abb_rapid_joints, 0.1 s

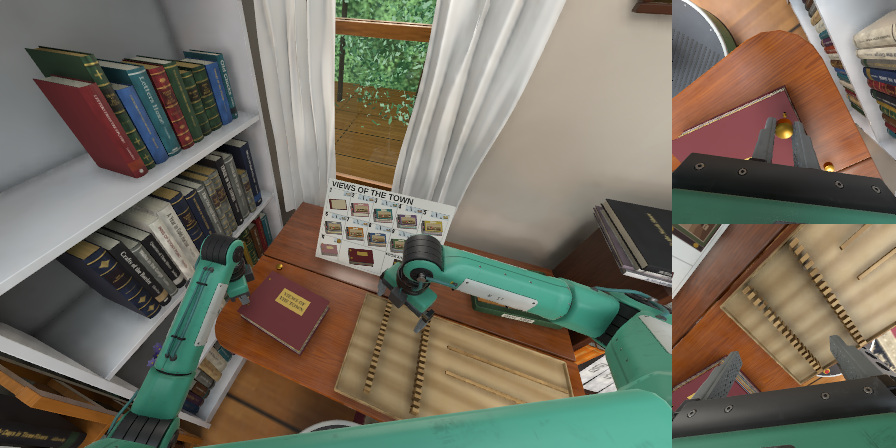R joints 41 49 -62 129 -121 98 -53, 411 -178 184, 1 1 -100, -84 -54 -1, 110. L joints 18 13 -17 103 18 -116 131, 528 236 102, -1 0 -100, 94 34 -1, 21. Torso joints 737. Base. Head -6 45. Camera 137 20 775, 70 -9 -71, -10 -99 2
T_ROB_R: MoveAbsJ [41.2,48.6,-61.7,128.6,-120.8,97.8,-53.3], vmax, fine, tool0;
T_ROB_R: g_MoveTo 110.0;
T_ROB_L: MoveAbsJ [17.6,13.3,-17.4,103.3,18.2,-116.2,131.1], vmax, fine, tool0;
T_ROB_L: g_MoveTo 20.5;
Set_torso [737.3];
Set_base [0.0,0.0,0.0];
Set_head [-5.9,45.1];

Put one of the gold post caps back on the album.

T_ROB_R: MoveAbsJ [41.1,48.7,-61.8,128.6,-120.9,97.7,-53.3], vmax, fine, tool0;
T_ROB_L: MoveAbsJ [17.6,13.4,-17.3,103.3,18.3,-116.2,131.1], vmax, fine, tool0;
T_ROB_L: g_MoveTo 0.0;
Set_base [0.0,-0.1,0.0];
Set_head [-6.0,45.3];
